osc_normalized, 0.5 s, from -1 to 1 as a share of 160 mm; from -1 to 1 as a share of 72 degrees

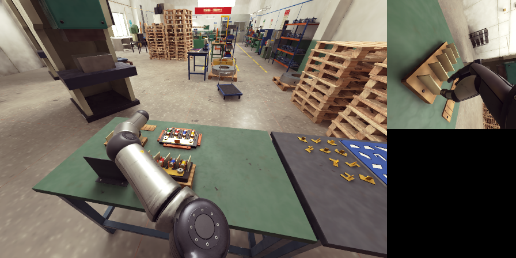R 513 -624 946, 2 -31 -95, 100 -8 5, 11, tips 13 23 105, 13 56 105, 5 37 62, -9 34 55. Base. Head -80 38. Camera 66 -87 1458, 14 -78 -62, -98 -17 0

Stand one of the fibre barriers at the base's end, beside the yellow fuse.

[0.004, -0.002, -0.132, 0.000, 0.000, 0.000, 0.74, 0.000, 0.000, 0.000, 0.000, 0.000, 0.000, 0.000, 0.000, 0.000, 0.000, 0.000, 0.000, 0.000, 0.000, 0.000, 0.000, 0.000]
